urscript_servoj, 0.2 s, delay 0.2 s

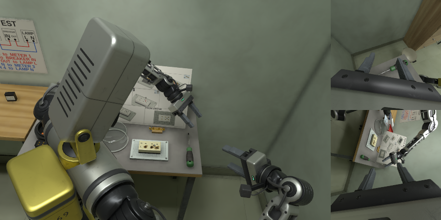R joints 37 46 4 105 -65 99 40, 402 -225 319, 9 90 -44, -15 45 88, 60. L joints 117 24 -147 88 27 24 -109, 557 50 165, 29 -74 -61, -95 -29 -10, 60. Torso joints 395. Base. Camera -78 -427 925, 51 53 -68, 77 -63 8
servoj([0.6511, 0.7983, 0.0736, 1.8311, -1.1356, 1.7308, 0.7056]) # right
rq_move(115) # right
servoj([2.0481, 0.4244, -2.5594, 1.5284, 0.4779, 0.4191, -1.9062]) # left
rq_move(115) # left
set_torso([0.395])
set_base([0.000, 0.000, 0.0000])

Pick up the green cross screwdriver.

servoj([0.6311, 0.7971, -0.0307, 1.7164, -1.0150, 1.7609, 0.6860]) # right
servoj([2.0504, 0.3035, -2.5641, 1.4415, 0.1155, 0.5194, -1.6899]) # left
set_base([0.000, 0.000, 0.0003])
